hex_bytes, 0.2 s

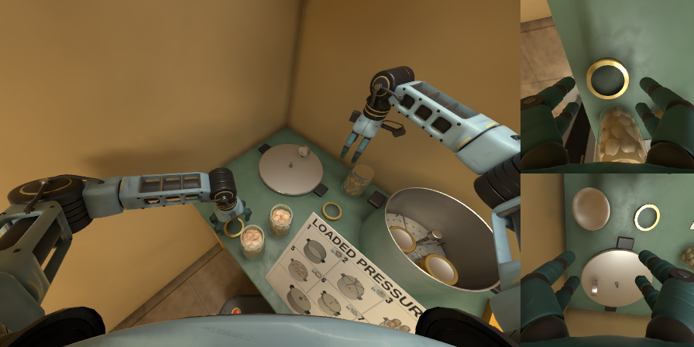R 313 454 445, 0 100 0, -62 0 -79, 76, tips 18 -46 131, 19 46 131, -19 46 131, -19 -46 131. L -96 615 258, 0 100 0, 85 0 53, 77, tips 19 47 131, 19 -47 131, -19 -47 131, -19 47 131. Base. Head 0 53. Camera 683, 0 80 60, 100 0 0

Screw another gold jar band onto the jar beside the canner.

80080080080080080051A8008008008008008008008008008008008008017FF8997FA80B8004E7800800800800800800800800800800800800800800800800800
